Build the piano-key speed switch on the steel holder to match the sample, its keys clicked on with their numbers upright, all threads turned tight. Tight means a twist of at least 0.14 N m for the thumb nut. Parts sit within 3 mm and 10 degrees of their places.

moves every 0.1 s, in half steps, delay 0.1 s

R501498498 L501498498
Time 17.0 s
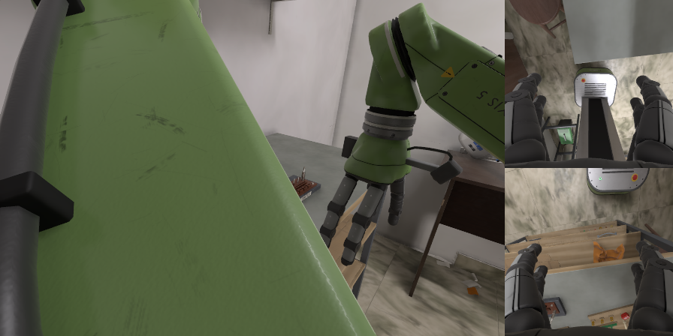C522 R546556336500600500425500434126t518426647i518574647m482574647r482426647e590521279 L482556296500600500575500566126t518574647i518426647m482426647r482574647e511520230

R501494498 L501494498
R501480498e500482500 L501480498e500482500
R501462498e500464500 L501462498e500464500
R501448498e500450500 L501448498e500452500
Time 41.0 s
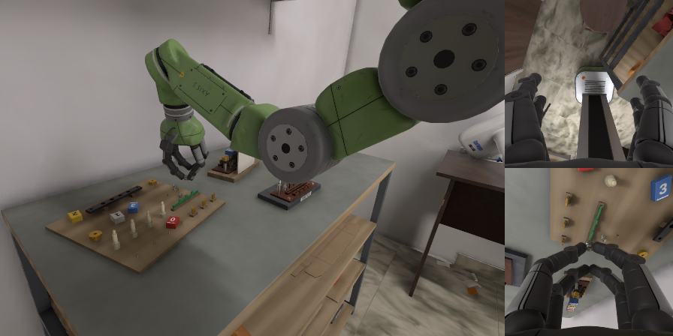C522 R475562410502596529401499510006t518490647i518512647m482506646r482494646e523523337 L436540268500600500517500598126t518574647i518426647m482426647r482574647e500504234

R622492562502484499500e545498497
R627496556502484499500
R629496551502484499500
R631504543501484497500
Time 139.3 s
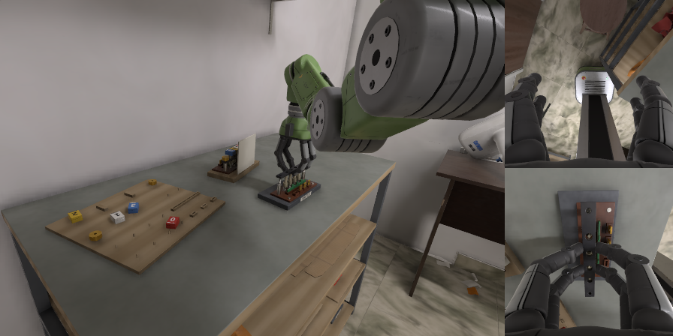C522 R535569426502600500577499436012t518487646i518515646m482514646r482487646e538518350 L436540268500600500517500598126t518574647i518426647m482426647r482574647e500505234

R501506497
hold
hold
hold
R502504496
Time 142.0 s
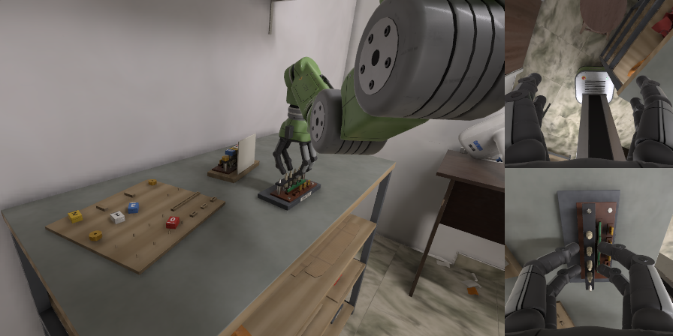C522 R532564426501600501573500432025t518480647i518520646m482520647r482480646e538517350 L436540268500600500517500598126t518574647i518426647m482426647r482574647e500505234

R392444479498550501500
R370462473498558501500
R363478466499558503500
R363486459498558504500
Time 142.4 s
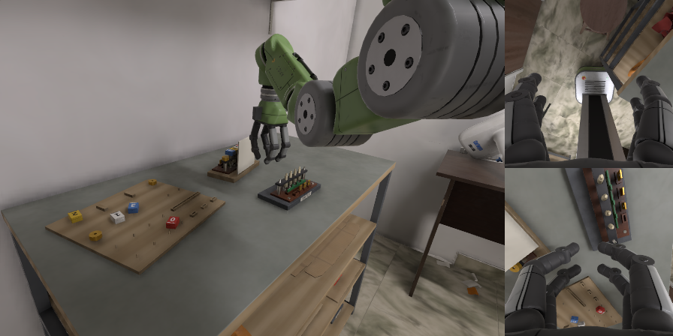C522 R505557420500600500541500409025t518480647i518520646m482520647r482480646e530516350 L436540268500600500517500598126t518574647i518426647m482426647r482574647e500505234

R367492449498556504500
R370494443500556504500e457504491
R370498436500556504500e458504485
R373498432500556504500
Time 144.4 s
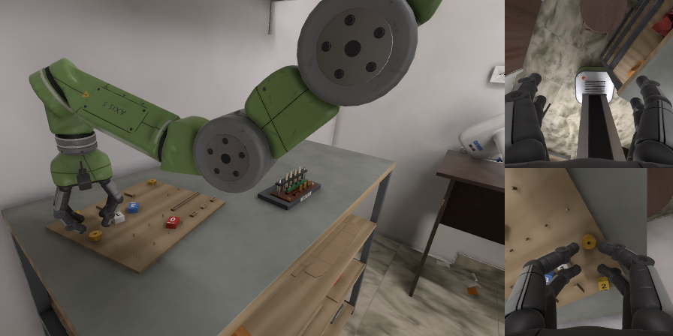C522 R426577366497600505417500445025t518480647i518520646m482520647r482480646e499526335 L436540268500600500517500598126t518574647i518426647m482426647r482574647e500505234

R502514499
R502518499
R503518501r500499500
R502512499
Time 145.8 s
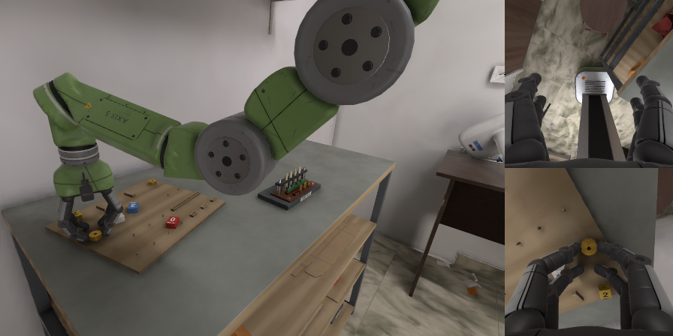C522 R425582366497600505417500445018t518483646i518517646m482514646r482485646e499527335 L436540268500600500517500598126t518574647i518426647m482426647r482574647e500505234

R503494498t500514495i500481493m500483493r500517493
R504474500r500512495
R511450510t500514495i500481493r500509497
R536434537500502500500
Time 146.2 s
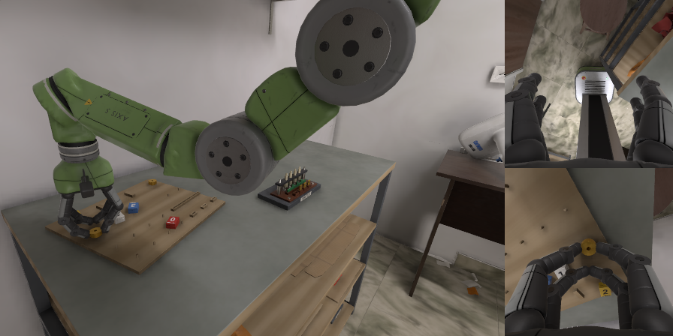C522 R426577367496600505417500445015t518485646i518516646m482506642r482494642e500526335 L436540268500600500517500598126t518574647i518426647m482426647r482574647e500505234

R564434567500504500500m500491496
R584446585499506498500
R593462593499506498500
R601472593501506497500
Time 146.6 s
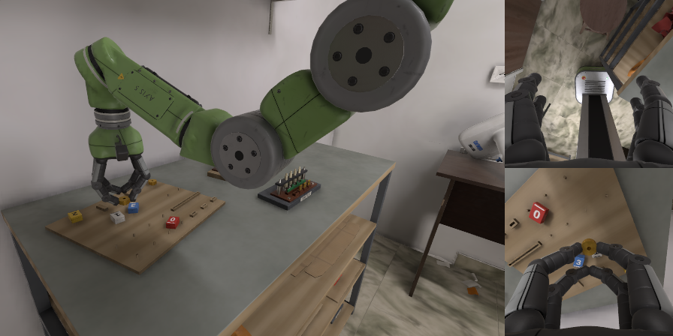C522 R441566383496600505415499448015t518485646i518516646m482506643r482494643e506526340 L436540268500600500517500598126t518574647i518426647m482426647r482574647e500505234

R602478592501506497500
R604482587501506497500
R607484585502506499500
R612488582502506499500
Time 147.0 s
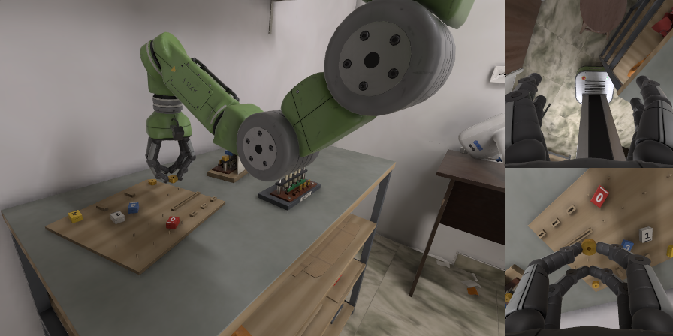C522 R465562403496600505413499451015t518485646i518516646m482506643r482494643e515526345 L436540268500600500517500598126t518574647i518426647m482426647r482574647e500505234

R616488580502506499500
R618492576501506497500
R619492573501506497500
R620494568499506498500
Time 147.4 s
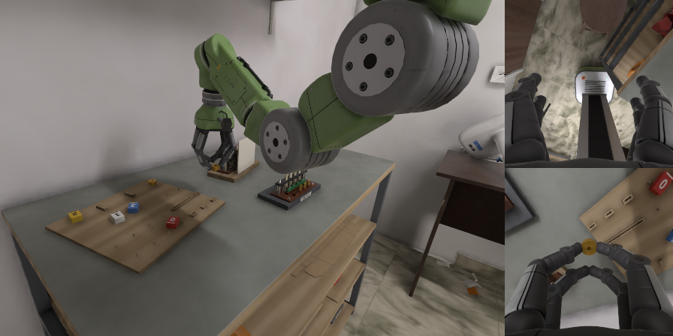C522 R489561419497600505411500455015t518485646i518516646m482506643r482494643e523525351 L436540268500600500517500598126t518574647i518426647m482426647r482574647e500505234

R623496564500506500500
R625496560502506499500
R626496557
R628498554502506499500
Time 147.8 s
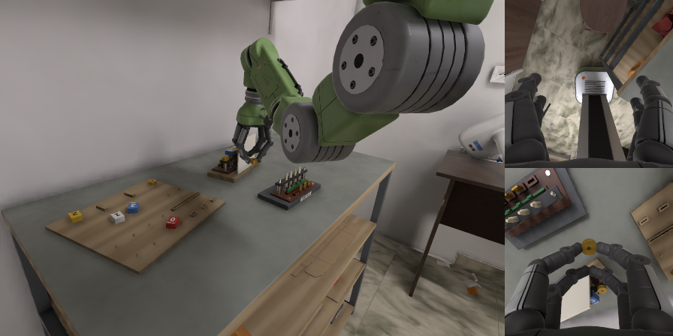C522 R514560432497600505409499458015t518485646i518516646m482506643r482494643e531523357 L436540268500600500517500598126t518574647i518426647m482426647r482574647e500505234

R628502549502506499500
R625504544501506497500
R616508538501506497500
R591512527
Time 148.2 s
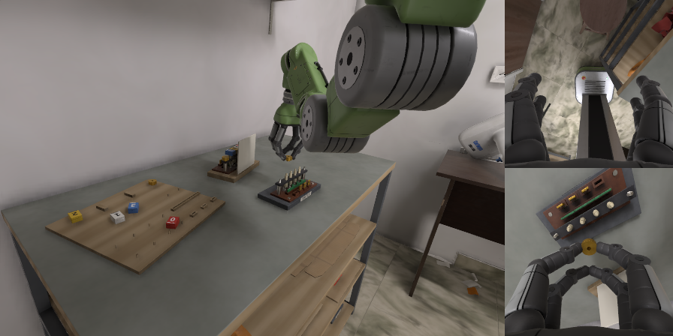C522 R539562441497600505407499462015t518485646i518516646m482506643r482494643e539521363 L436540268500600500517500598126t518574647i518426647m482426647r482574647e500505234

R560514518502504499500
R530508507
hold
hold
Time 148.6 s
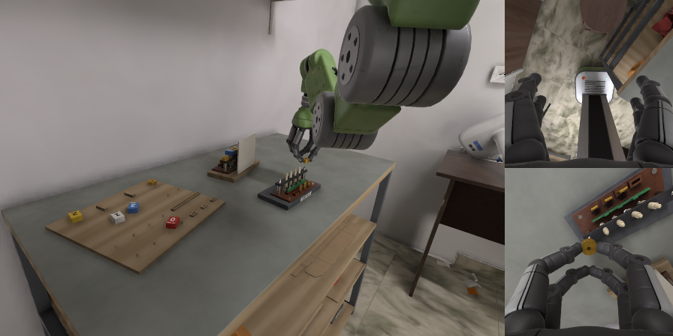C522 R545564443498600505407500463015t518485646i518516646m482506643r482494643e542521365 L436540268500600500517500598126t518574647i518426647m482426647r482574647e500505234

hold
hold
hold
R501508497504500502500
R501514497505500504500
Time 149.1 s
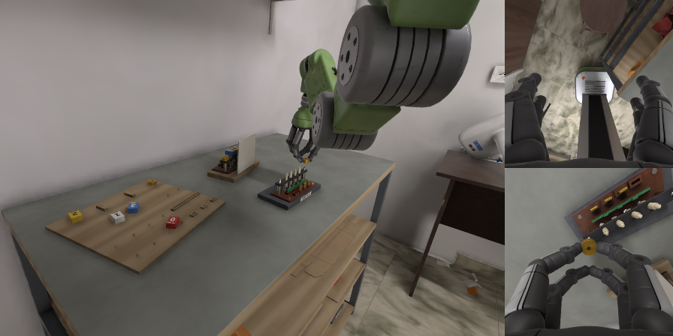C522 R544564443498600506407500463015t518485646i518516646m482506643r482494643e542522364 L436540268500600500517500598126t518574647i518426647m482426647r482574647e500505234

R501514497
R502506499503498501500
R501508497
R503508498
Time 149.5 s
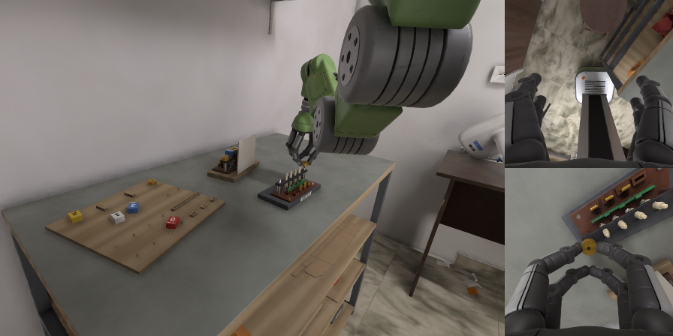C522 R544567443496600508407499462015t518485646i518516646m482506643r482494643e542523363 L436540268500600500517500598126t518574647i518426647m482426647r482574647e500505234

hold
R502500499
hold
R501498497
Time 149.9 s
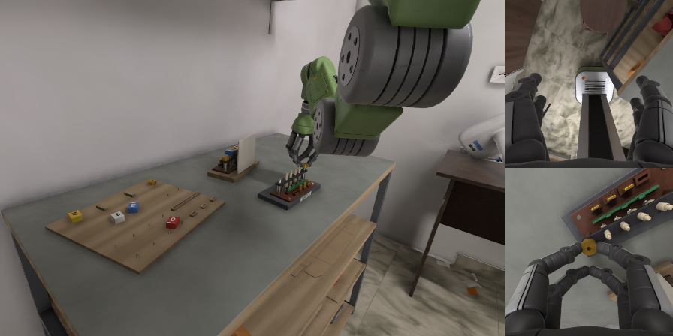C522 R544568443496600508407499462015t518485646i518516646m482506643r482494643e542523363 L436540268500600500517500598126t518574647i518426647m482426647r482574647e500505234

hold
hold
R501498497
hold
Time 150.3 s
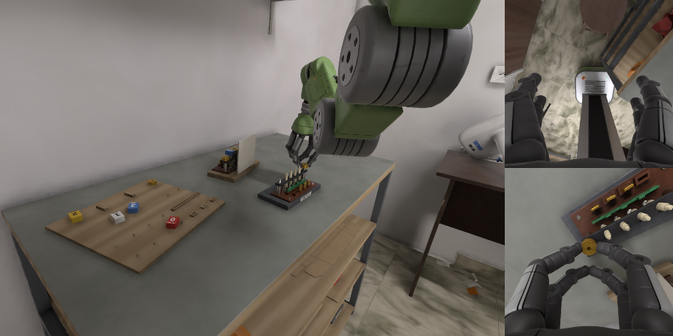C522 R544568443496600508407499462015t518485646i518516646m482506643r482494643e542523363 L436540268500600500517500598126t518574647i518426647m482426647r482574647e500505234

hold
R501500497
R501504497500508500500
R508504498500548500500
R515500498500592500500
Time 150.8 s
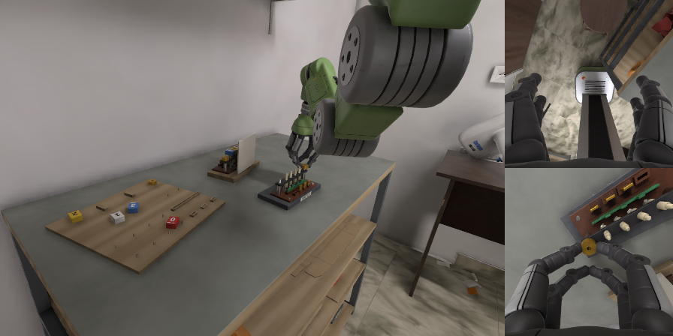C522 R545569443497600509403500474015t518485647i518516646m482506643r482494643e542524362 L436540268500600500517500598126t518574647i518426647m482426647r482574647e500505234

R517498497500618500500
R517500494500622500500
R517498490501622502500
R515498486501622502500
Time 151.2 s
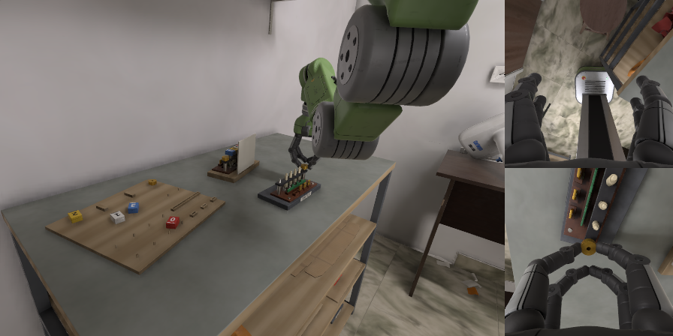C522 R548569442504600508417499555015t518485647i518516646m482506643r482494643e542525362 L436540268500600500517500598126t518574647i518426647m482426647r482574647e500505234

R511500484500622500500
R508500481500622500500
R504498479500622500500
R502498480500612500500
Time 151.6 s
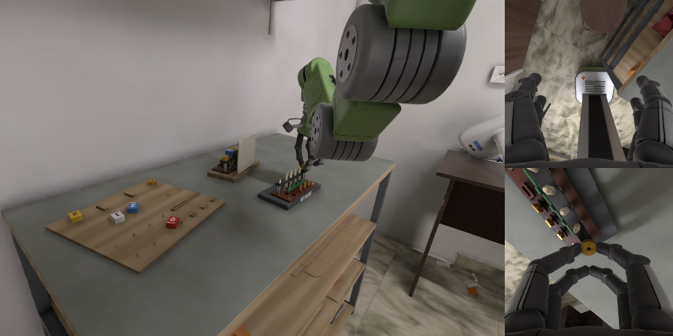C522 R550569438509600501499499600015t518485646i518516646m482506643r482494643e542526363 L436540268500600500517500598126t518574647i518426647m482426647r482574647e500505234

R501500486500572500500
R500500493500530500500
Rt500512494i500480491
R501498497
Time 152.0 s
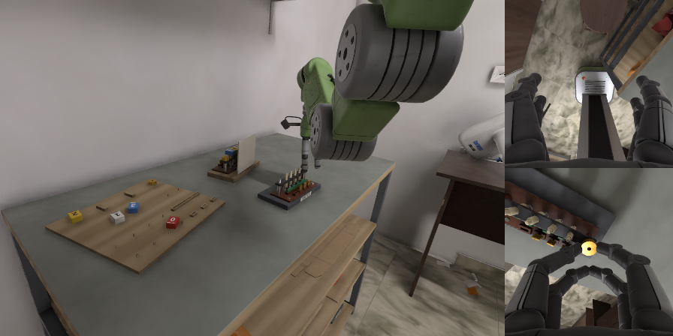C522 R550569437509600499521499598015t518485646i518516646m482506643r482494643e542526363 L436540268500600500517500598126t518574647i518426647m482426647r482574647e500505234

hold
Rt500509496i500485494m500493497r500507497
R502498499500496504500t500503499i500495498m500498499r500502499
R502498499500486507500t500500501i500501500m500501500r500499500
R501498506499448505500t500499500i500501500m500501500
R500498512499406503500t500499500i500502500m500502500r500498500
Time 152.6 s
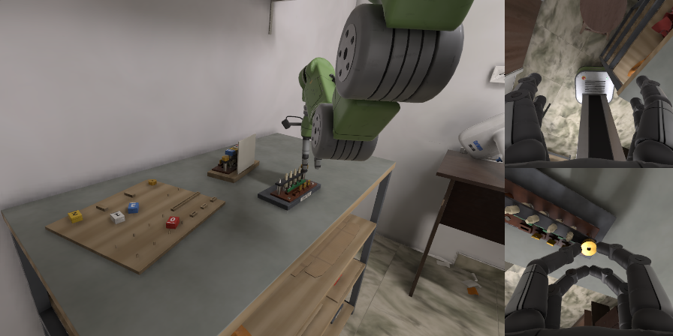C522 R550569438506600500506500600018t518484647i518518647m482507643r482493643e542525364 L436540268500600500517500598126t518574647i518426647m482426647r482574647e500505234

R498498515500384500500t500498499i500502500m500502500r500498500
R495498515502382499500t500497499i500503500m500503500r500497500
R491498512502380499500t500497499r500497500
R489498509500380500500t500498500i500501500
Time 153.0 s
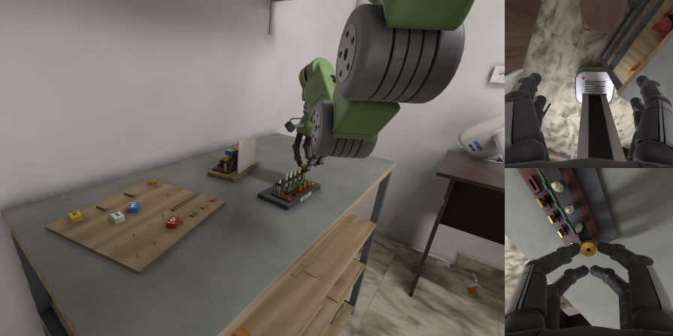C522 R549569441505600504438500579024t518481646i518520647m482510643r482491643e542524364 L436540268500600500517500598126t518574647i518426647m482426647r482574647e500505234

R488498507500380500500t500500501m500505502r500494502
R486498504501380502500t500500501i500499500m500507503r500493503
R483498499501380502500m500508503r500492503
R485498495500390500500
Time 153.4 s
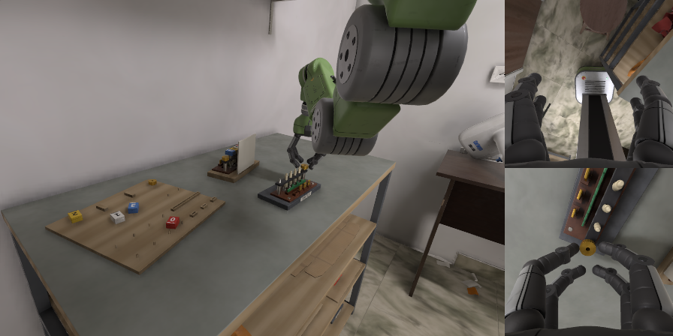C522 R545569443499600506400500494025t518480647i518521647m482516646r482484646e542523364 L436540268500600500517500598126t518574647i518426647m482426647r482574647e500505234

R491498496500428500500m500504501r500496501
R498498497500472500500
hold
hold
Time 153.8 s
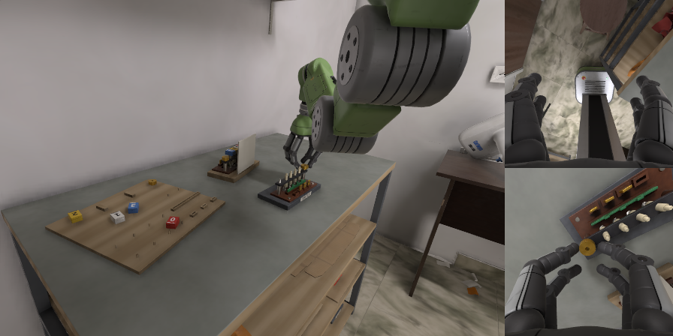C522 R544569443498600505407500463025t518480647i518520647m482520647r482480646e542523364 L436540268500600500517500598126t518574647i518426647m482426647r482574647e500505234

R502498499500504500500t500503500i500497500m500497500r500503500
R504498500500506500500t500505500i500495500m500495500r500505500
R504498500501508502500t500501500i500499500m500499500r500501500
R503498498501516502500t501506498i500492497m500492497r500508497
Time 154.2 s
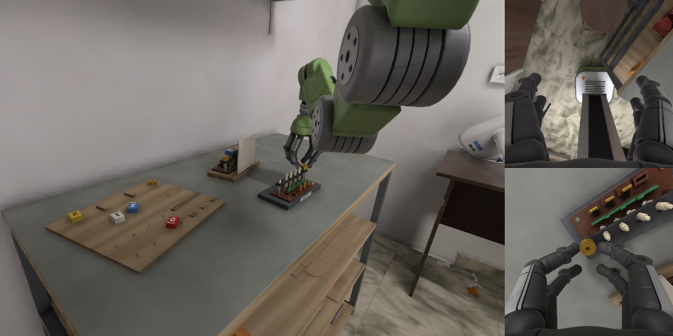C522 R544569443498600505406500465020t518482647i518518647m482517647r482483647e542522364 L436540268500600500517500598126t518574647i518426647m482426647r482574647e500505234

R508498498502552499500t501513494i500480491m500481492r500519492
R515498498500592500500t500519491i500473487m500474487r500525487
R519498496500614500500t500520491i500473487r500521489
R519496493500618500500t500521490i500472486m500483490r500517490
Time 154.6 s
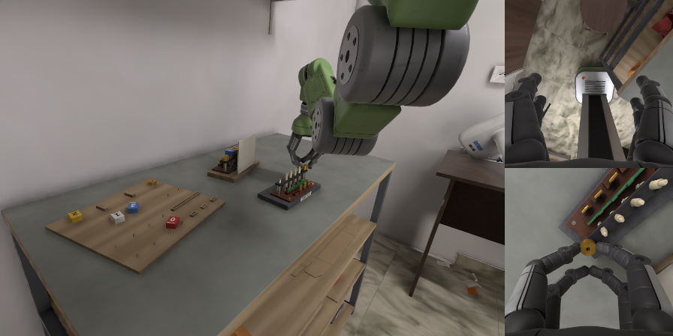C522 R546569443500600506400500510015t518484646i518515645m482505642r482494642e542524364 L436540268500600500517500598126t518574647i518426647m482426647r482574647e500505234

R517496490500618500500
R515496486500618500500t500522490i500470485m500481490r500519490
R511496484500618500500
R510496482500618500500
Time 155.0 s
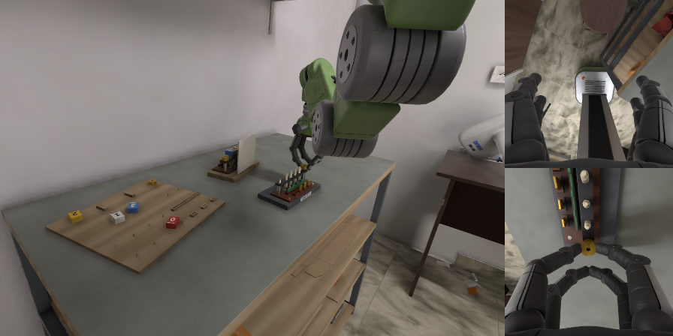C522 R549569441505600504441500581015t518485646i518515645m482505642r482495642e542525363 L436540268500600500517500598126t518574647i518426647m482426647r482574647e500505234

R506496482501618502500t501520491i500471486m500483491r500517491
R503498482501610502500t501518492i500473487m500485492r500515492
R502498487500572500500t501517493i500476489m500487494r500513494
Rt500515494i500478491m500489495r500511495
